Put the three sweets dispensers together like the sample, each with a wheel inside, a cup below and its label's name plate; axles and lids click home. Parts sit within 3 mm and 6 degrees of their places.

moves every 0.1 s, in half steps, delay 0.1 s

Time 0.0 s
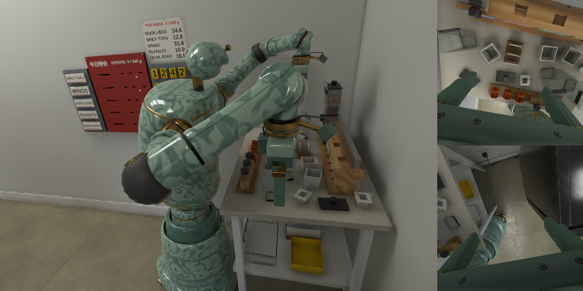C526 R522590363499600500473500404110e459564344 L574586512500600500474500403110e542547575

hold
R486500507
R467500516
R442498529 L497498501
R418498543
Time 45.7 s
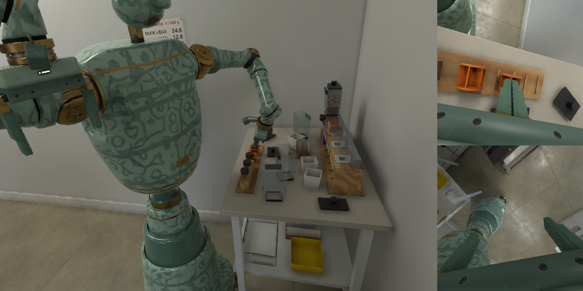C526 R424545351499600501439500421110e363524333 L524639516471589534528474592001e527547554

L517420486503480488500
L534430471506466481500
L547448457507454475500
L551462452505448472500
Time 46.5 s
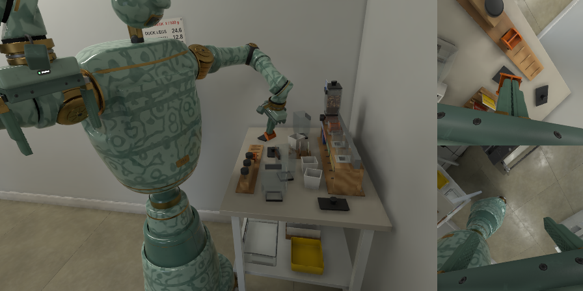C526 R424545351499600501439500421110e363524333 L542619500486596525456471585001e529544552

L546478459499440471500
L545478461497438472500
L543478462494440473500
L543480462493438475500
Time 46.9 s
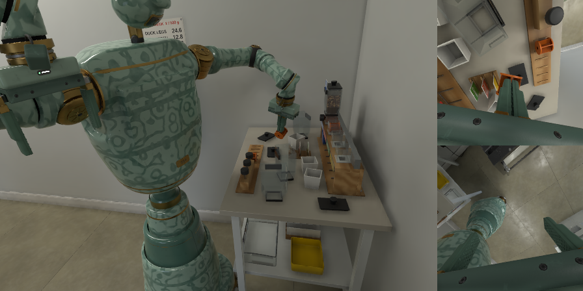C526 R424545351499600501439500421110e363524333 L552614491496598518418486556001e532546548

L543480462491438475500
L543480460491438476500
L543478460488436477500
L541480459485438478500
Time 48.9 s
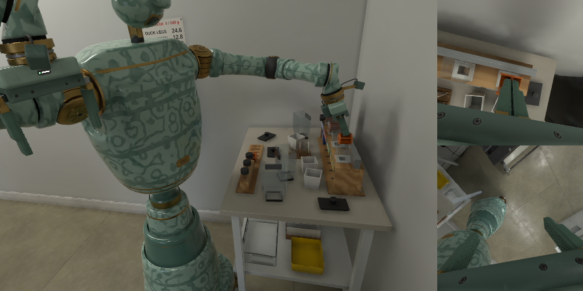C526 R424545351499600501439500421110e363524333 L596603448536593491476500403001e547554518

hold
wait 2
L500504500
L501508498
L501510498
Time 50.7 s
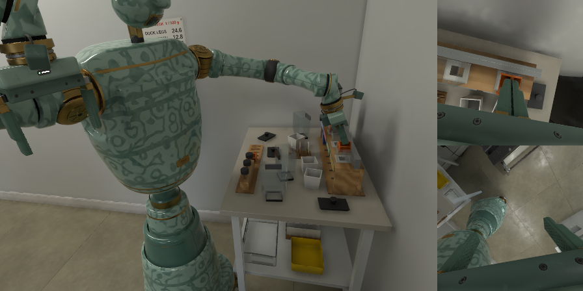C526 R424545351499600501439500421110e363524333 L596612447536593491476500403001e546558518

L500510500
L500510500
L500510500
L499510502
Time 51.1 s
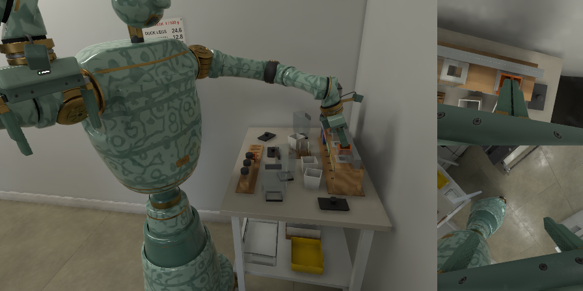C526 R424545351499600501439500421110e363524333 L596614447536593491475500403001e546559517

L499510502
L499512502
L500512500
L500510500
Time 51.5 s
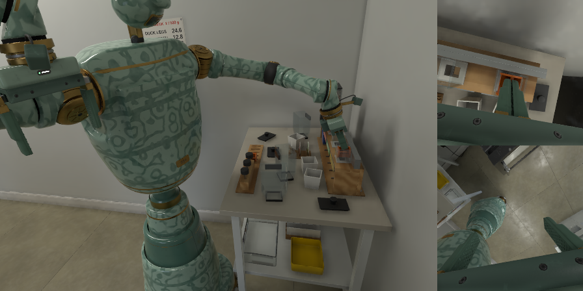C526 R424545351499600501439500421110e363524333 L596617447536593491475500403001e546560517

hold
hold
hold
L500498500500500500510
L500498500500500500509
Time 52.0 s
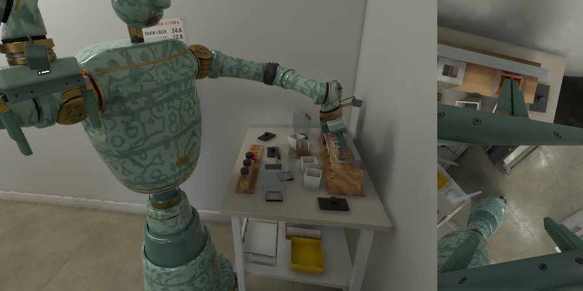C526 R424545351499600501439500421110e363524333 L596618447536593491475500403006e546560517

hold
hold
L499488502
L499466502
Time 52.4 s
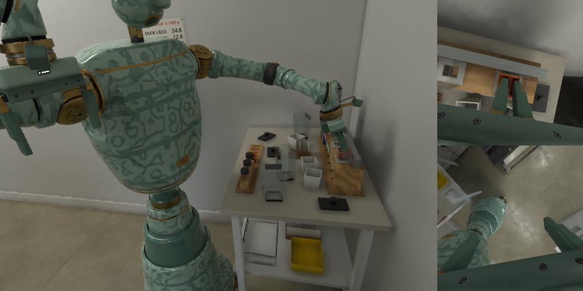C526 R424545351499600501439500421110e363524333 L596617447536593491475500403010e546560517

L488452508504508502500
L468454519514524504500
L452468532519538506500
L440488539525550508500
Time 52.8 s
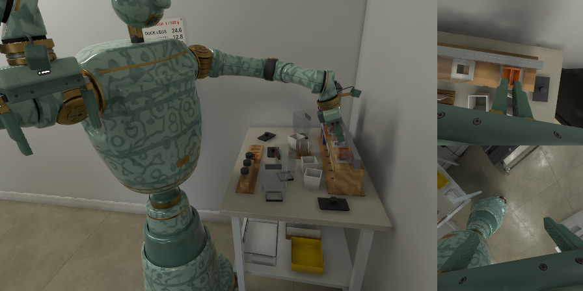C526 R424545351499600501439500421110e363524333 L590608451533594493460507408010e545555522

L436504542528556510500
L437510540528560512500
L440512539527562514500
L442514538526564515500
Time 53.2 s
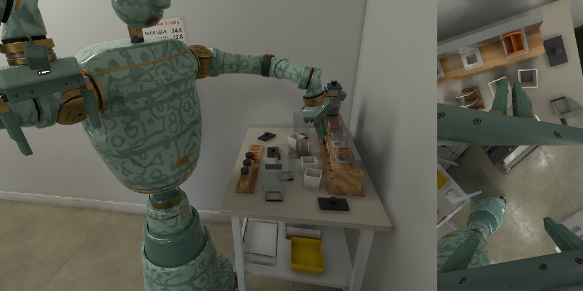C526 R424545351499600501439500421110e363524333 L577609460524597500425518437010e543553529

L445514537523564517500
L446512535523566518500
L446512534520564519500
L448512534517564520500
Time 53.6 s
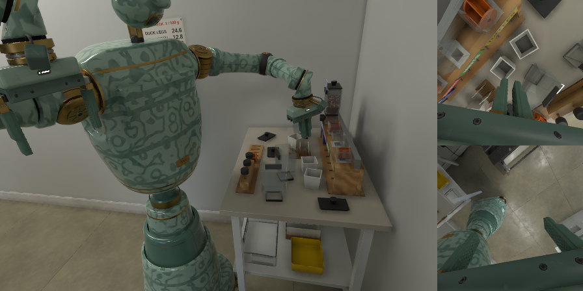C526 R424545351499600501439500421110e363524333 L565612467513599507402514483010e541552533

L448510534515566522500
L449510533514566523500
L450510531512564523500
L449510533511566524500
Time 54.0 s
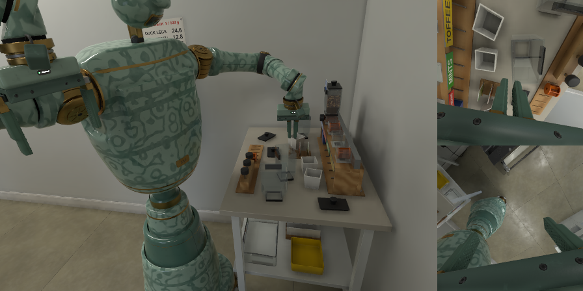C526 R424545351499600501439500421110e363524333 L554614474501599514405497532010e539552537

L451510533509564525500
L451512533506564527500
L448512534503564528500
L446512534503562529500
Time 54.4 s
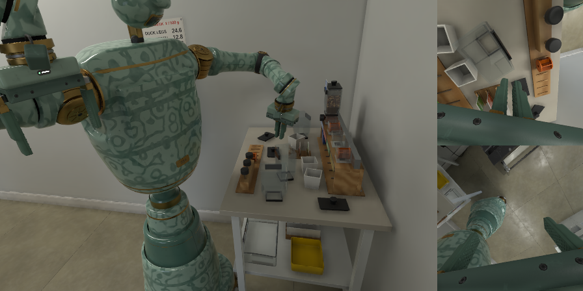C526 R424545351499600501439500421110e363524333 L543616482490597521434478572010e537552541

L446516534500564530500
L446522535497562532500
L446526535496558531500
L443530537496558531500
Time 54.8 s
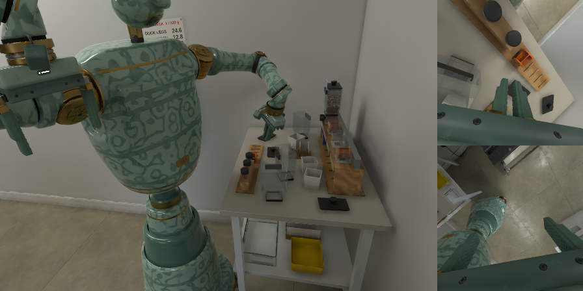C526 R424545351499600501439500421110e363524333 L531621489479594527480469593010e534552544

L447540538494554530500
L449552537494550530500
L461556529495538522500
L479552519495520511500
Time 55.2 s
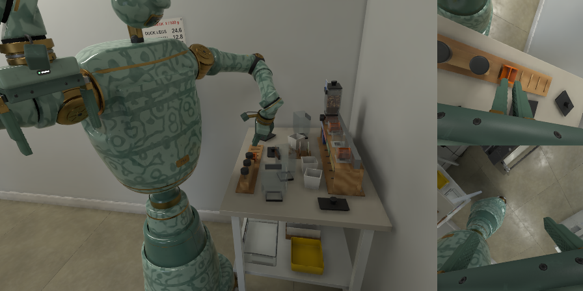C526 R424545351499600501439500421110e363524333 L520631497470590532521473594010e532555546

L490540513
hold
L499502502500500500500
hold
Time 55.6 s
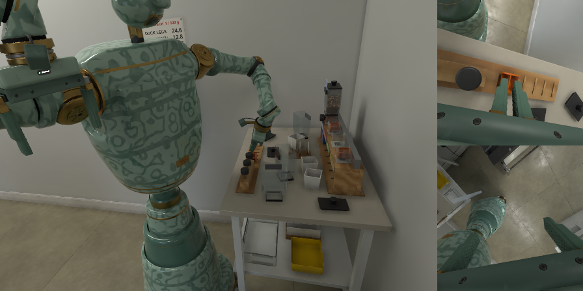C526 R424545351499600501439500421110e363524333 L519637499470590533524474594010e531557546

hold
L498510504
L497520507502500501500
L499524508
L501526507
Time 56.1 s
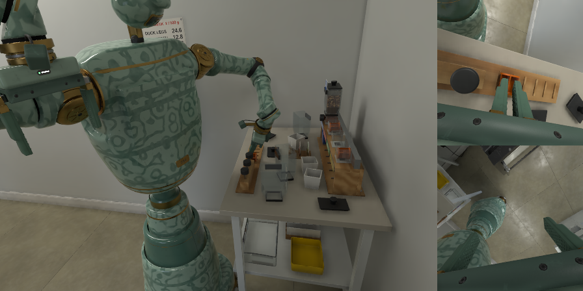C526 R424545351499600501439500421110e363524333 L519640500469589533524473593010e531558546

L501524507
L499518506
L501510503
hold
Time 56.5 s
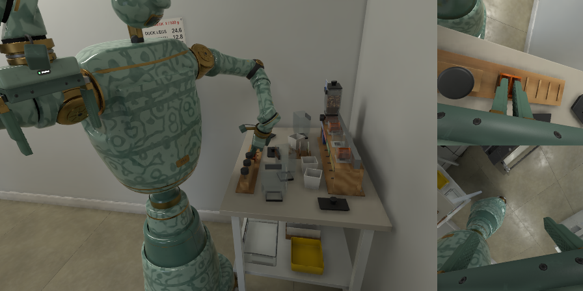C526 R424545351499600501439500421110e363524333 L519644501469589533524474593010e531560545

hold
hold
L499498502500500500491
hold
hold
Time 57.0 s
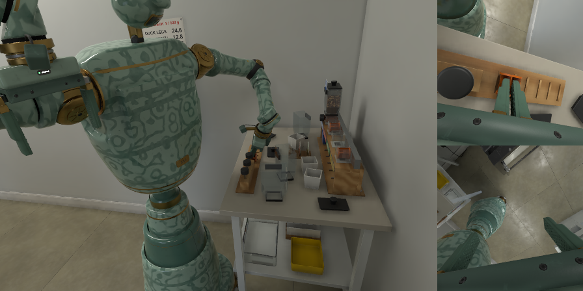C526 R424545351499600501439500421110e363524333 L519644501469589533524474593001e531560545

L500500500
L500486500
L500464500
L505440498502494496500
